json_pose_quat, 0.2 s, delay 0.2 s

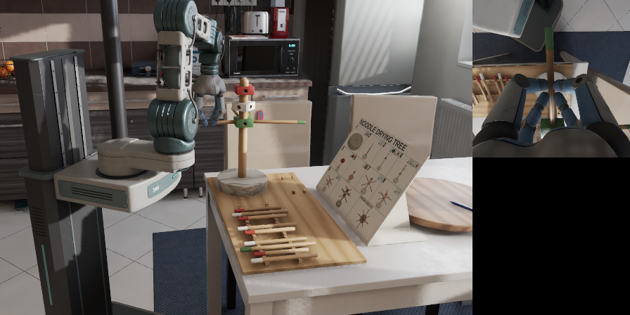R 172 328 1012, -2 -1 -100, 25 97 -1, 18, tips 0 -19 156, 17 0 155, 0 18 156, -17 0 156. Base. Camera 816 -1087 1439, -34 88 -34, 93 36 1
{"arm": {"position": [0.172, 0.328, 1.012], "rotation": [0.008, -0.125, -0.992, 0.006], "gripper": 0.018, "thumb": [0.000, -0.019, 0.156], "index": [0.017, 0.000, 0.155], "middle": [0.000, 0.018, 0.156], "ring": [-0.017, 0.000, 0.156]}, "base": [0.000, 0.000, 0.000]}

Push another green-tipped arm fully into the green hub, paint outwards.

{"arm": {"position": [0.177, 0.331, 1.013], "rotation": [0.007, -0.126, -0.992, 0.005], "gripper": 0.003, "thumb": [0.000, -0.011, 0.152], "index": [0.007, 0.001, 0.151], "middle": [0.001, 0.005, 0.148], "ring": [-0.007, 0.001, 0.152]}}
